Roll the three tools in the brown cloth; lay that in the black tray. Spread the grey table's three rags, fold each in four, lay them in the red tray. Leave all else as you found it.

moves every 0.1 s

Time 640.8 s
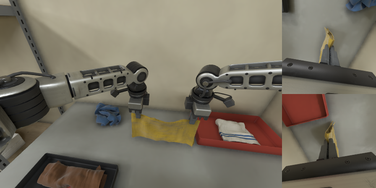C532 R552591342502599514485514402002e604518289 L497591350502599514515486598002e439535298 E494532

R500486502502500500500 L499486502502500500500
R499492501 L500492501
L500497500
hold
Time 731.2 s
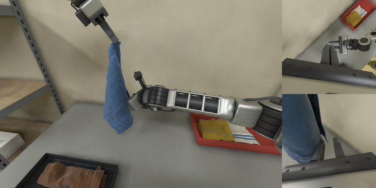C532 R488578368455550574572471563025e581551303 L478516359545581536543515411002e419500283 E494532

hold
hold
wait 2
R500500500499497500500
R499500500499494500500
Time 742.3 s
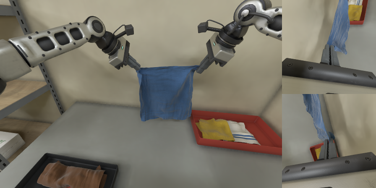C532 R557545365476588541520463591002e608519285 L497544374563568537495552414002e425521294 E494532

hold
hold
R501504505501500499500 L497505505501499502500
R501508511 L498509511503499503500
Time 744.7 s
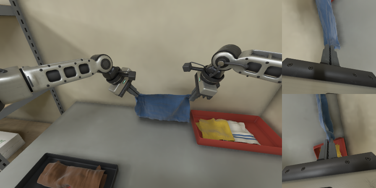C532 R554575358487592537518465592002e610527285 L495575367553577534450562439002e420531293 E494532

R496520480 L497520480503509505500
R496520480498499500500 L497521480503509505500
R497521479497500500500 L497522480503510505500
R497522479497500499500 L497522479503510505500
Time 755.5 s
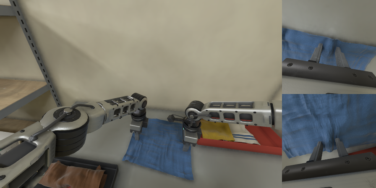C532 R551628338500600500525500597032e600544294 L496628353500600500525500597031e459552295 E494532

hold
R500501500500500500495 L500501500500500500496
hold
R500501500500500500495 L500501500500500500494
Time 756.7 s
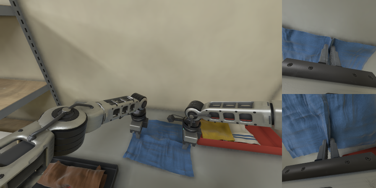C532 R551628338500600500525500597003e600544294 L497628352500600501525499597002e458551295 E494532

hold
hold
L500501500
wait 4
R500496501 L500496500
R501491501 L500491500501500500500
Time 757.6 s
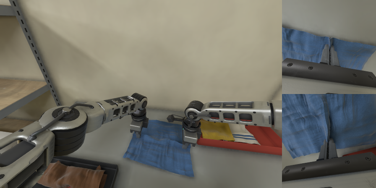C532 R551627338500600500525500597003e600543294 L497627352500600500525500597002e458551295 E494532

R501486501501500500500 L499487501502500499500
R500484501502499500500 L499485500502499499500
R501483502502499500500 L500483500502499500500
R501483502502500500500 L500482499502499500500
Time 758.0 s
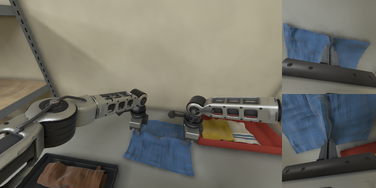C532 R551621338500600502524498597003e602541293 L497621352500600503524497597002e453546297 E494532

R501482501502500500500 L500481500503499499500
R500481501502499499500 L499481500503499499500
R501480503502499499500 L500480500503499500500
R501479504502498499500 L500478501503499500500e492482501
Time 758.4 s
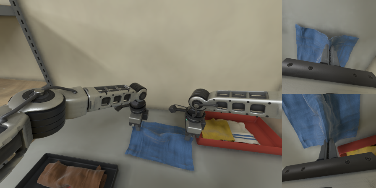C532 R551613339501600505524494597003e604537292 L497613352501600508523492597002e447541298 E494532

R501476505503498500500 L500476503503498499500
R501474506503498500500 L499474504503498499500
R502472508503498499500 L500473504503498499500
R502472510503497499500 L500472505504498499500
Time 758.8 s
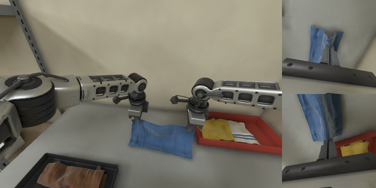C532 R552602342501600510521490597003e605533291 L496602354502599513520487597002e444533298 E494532

R502473510504497499500 L500473506504497499500
R502474511504498499500 L500474506504497499500
R502478511504498499500 L500477507504498499500e499485499
R501481512504498499500 L500481508504498499500
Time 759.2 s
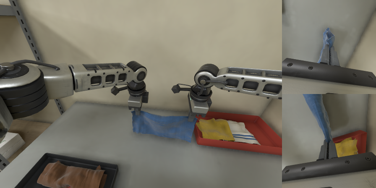C532 R553591346502599515517484597003e605530290 L496591356503598519516481597002e443527297 E494532

R501486513504498499500 L501487508504498499500
R502491513504499499500 L501492509505499499500
R503497514504500499500 L502496512505500499500
R503500517505500499500 L502499515505500499500
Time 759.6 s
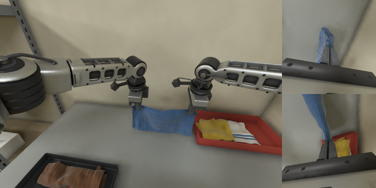C532 R553587352503598521515479596003e604528291 L497587360504597525514474596002e443525297 E494532

R503502519506500499500 L503502518505500499500
R503502519506500499500 L503502520506500499500
R503501518505500499500 L503501519505500499500
R503501515504500499500e496498503 L503501515504500500500
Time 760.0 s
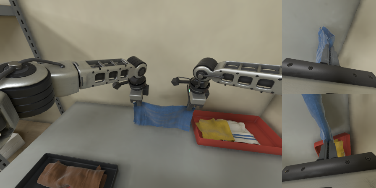C532 R555587360505596529515471595003e602529292 L498587368505595532514468594002e447528297 E494532

L502501508
L500500503
R500500500
hold
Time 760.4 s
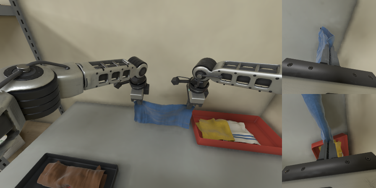C532 R555588362505595531515469594003e602528293 L498588370505594534514466593002e449529297 E494532

hold
hold
hold
hold
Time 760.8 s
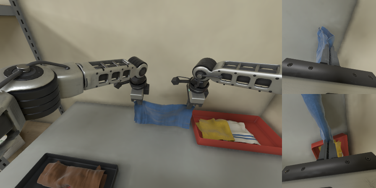C532 R555588362505595531515469594003e602528293 L498588370505594534514466593002e449529297 E494532

hold
hold
hold
hold
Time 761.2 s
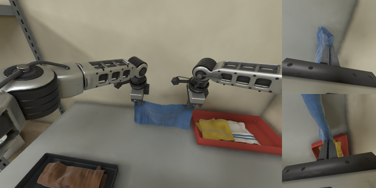C532 R555588362505595531515469594003e602528293 L498588370505594534514466593002e449529297 E494532

hold
hold
hold
hold
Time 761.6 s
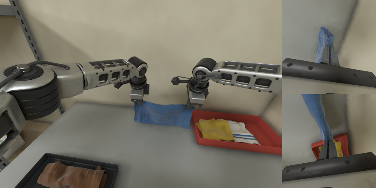C532 R555588362505595531515469594003e602528293 L498588370505594534514466593002e449529297 E494532

hold
hold
hold
hold
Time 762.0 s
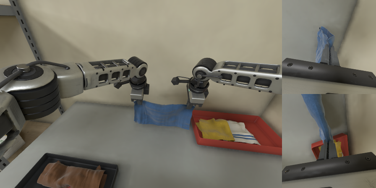C532 R555588362505595531515469594003e602528293 L498588370505594534514466593002e449529297 E494532

hold
hold
hold
hold
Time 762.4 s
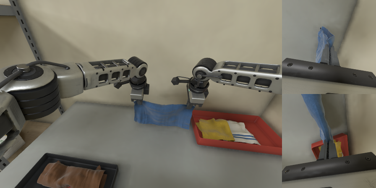C532 R555588362505595531515469594003e602528293 L498588370505594534514466593002e449529297 E494532

hold
hold
R500503500 L500504500
R500507499 L500508499
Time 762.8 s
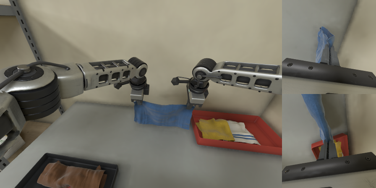C532 R555588362505595531515469594003e602529293 L498589370505594534514466593002e449529297 E494532

R499511498 L500511499501500499500
R499512498501500500500 L500511498
R500512498 L500512498501500500500
R500512497501500500500 L499512497501500500500
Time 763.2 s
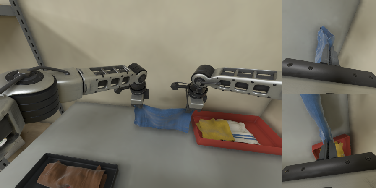C532 R555593361505595531515468594003e602531293 L498594369505593535514465592002e447531298 E494532

R499510494502500500500 L499510495502500500500e493498500
R498508491502500500500 L498509492502500500500
R498508488503500500500 L499508488503500499500
R498509486503500499500 L498508485503500499500
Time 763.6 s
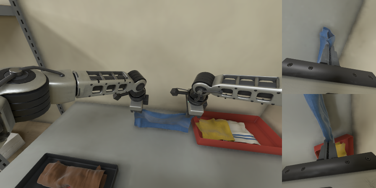C532 R554597357505594535515465592003e604532291 L498598365506592539514461591002e443530298 E494532

R498509484503500499500 L497508483503500499500
R498509483504500500500 L497509484503500499500
R497510484504500500500 L497510485504500500500
R497511485504500499500 L498511485504500500500
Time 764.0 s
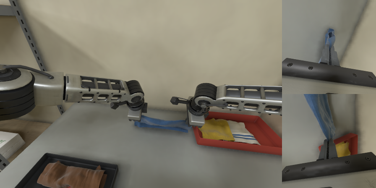C532 R553601350506591540514459590003e607534288 L497602359506590544513456589002e437529297 E494532

R497513485504500499500 L498513485504500499500
R498514485504500499500 L498514485504500499500e494497499
R498514485504500500500 L498514485504500499500e494499499
R498514485504500500500 L498514485504500500500
